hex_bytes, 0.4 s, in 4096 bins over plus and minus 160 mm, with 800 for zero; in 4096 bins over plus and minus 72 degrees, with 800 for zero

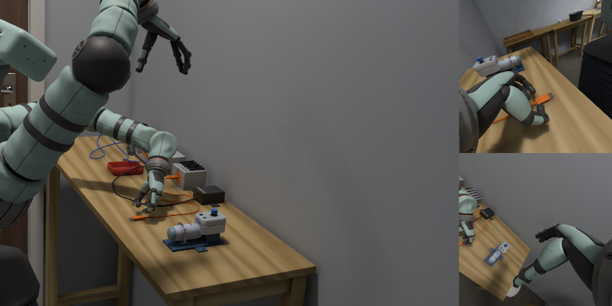R -127 186 1268, 0 100 0, 88 0 48, 81, tips 13 -10 103, 18 89 104, 3 90 105. L -180 593 1462, -42 87 -26, -52 0 86, 17, tips 14 -19 91, 14 -60 92, 5 -37 62. Base. Camera 614, 3 27 96, 100 -9 0

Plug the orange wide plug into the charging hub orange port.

8008008008008008000008008008008008008008008008007DE7A490F7FD8117EBC9B800800800800800800800800800800800800
